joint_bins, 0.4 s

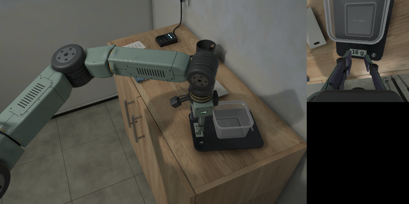R joints 2 101 86 85 90 96 156, 670 -398 73, 19 3 -98, -87 -46 -18, 35. Torso joints 584. Camera 120 -513 714, 64 31 -70, 39 -92 -6

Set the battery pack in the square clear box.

93 117 118 130 142 94 129 186 128
